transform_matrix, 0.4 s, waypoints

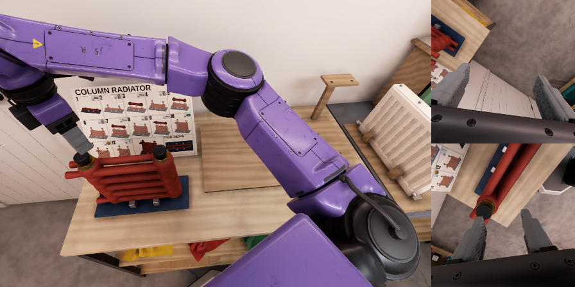R 509 62 361, 2 0 -100, -96 -29 -2, 52. L 469 372 460, 0 0 -100, 0 100 0, 94. Base. Head -33 52. Camera 114 -41 696, 52 -34 -78, -54 -84 0
right matrix: 0.290 -0.957 0.017 0.509 -0.957 -0.290 -0.002 0.062 0.007 -0.016 -1.000 0.361; gripper: 0.052
left matrix: -1.000 0.000 -0.001 0.469 0.000 1.000 -0.001 0.372 0.001 -0.001 -1.000 0.460; gripper: 0.094
base: 0.000 0.000 0.000
head: -0.574 0.902

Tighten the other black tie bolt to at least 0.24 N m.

right matrix: 0.561 -0.828 0.009 0.449 -0.828 -0.561 -0.006 0.020 0.011 -0.004 -1.000 0.365
left matrix: -1.000 0.000 0.000 0.469 0.000 1.000 0.000 0.372 0.000 0.000 -1.000 0.459
head: -0.572 0.901
